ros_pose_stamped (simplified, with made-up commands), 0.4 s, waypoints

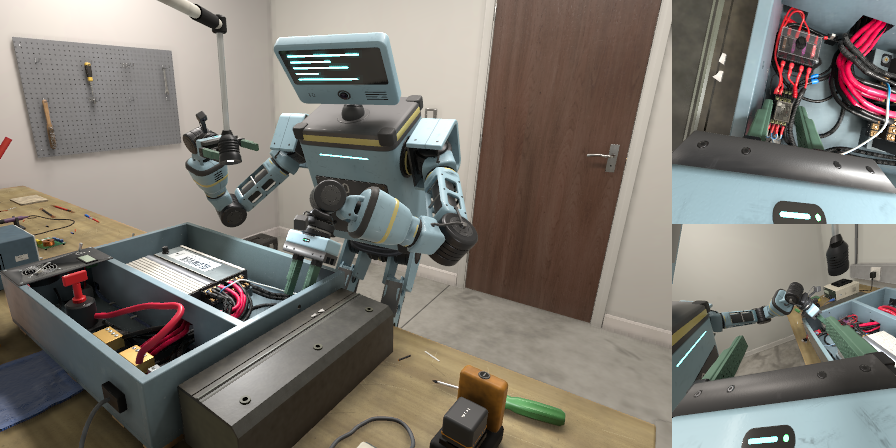R 410 -192 343, 19 98 -7, 97 -20 -11, 110. L 622 174 106, 50 -3 -87, -7 -100 -1, 32. Camera 1232 655 502, -80 -51 -31, -54 84 1
right_pose: {position: {x: 0.4095, y: -0.1921, z: 0.3434}, orientation: {x: -0.589, y: -0.433, z: -0.500, w: 0.464}}
right_gripper: {position: 0.1100}
left_pose: {position: {x: 0.6221, y: 0.1743, z: 0.1061}, orientation: {x: 0.965, y: -0.035, z: 0.259, w: 0.006}}
left_gripper: {position: 0.0324}

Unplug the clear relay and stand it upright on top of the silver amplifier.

right_pose: {position: {x: 0.4097, y: -0.1921, z: 0.3432}, orientation: {x: -0.589, y: -0.433, z: -0.500, w: 0.464}}
left_pose: {position: {x: 0.6235, y: 0.1743, z: 0.0871}, orientation: {x: 0.965, y: -0.034, z: 0.260, w: 0.010}}
